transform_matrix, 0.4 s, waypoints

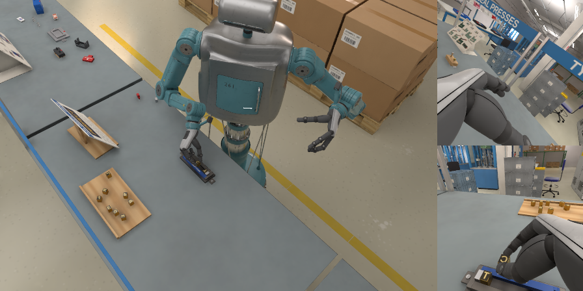R 421 -110 80, 40 53 -75, 80 -60 0, 6, tips 15 31 124, 16 59 126, 6 44 64. L 417 281 384, 39 -89 -25, -90 -42 8, 96, tips 15 12 123, 21 -106 124, 4 -106 125. Base. Camera 1203 133 1251, -60 -12 -79, -23 97 3
right matrix: 0.445 0.800 0.402 0.421 0.598 -0.600 0.532 -0.110 0.667 0.004 -0.745 0.080; gripper: 0.006; thumb: 0.015 0.031 0.124; index: 0.016 0.059 0.126; middle: 0.006 0.044 0.064
left matrix: 0.171 -0.905 0.390 0.417 -0.193 -0.419 -0.887 0.281 0.966 0.077 -0.246 0.384; gripper: 0.096; thumb: 0.015 0.012 0.123; index: 0.021 -0.106 0.124; middle: 0.004 -0.106 0.125
base: 0.000 0.000 0.000

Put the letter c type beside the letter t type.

right matrix: 0.421 0.824 0.380 0.414 0.615 -0.567 0.548 -0.096 0.667 0.002 -0.745 0.054; gripper: 0.000; thumb: 0.016 0.037 0.123; index: 0.017 0.053 0.123
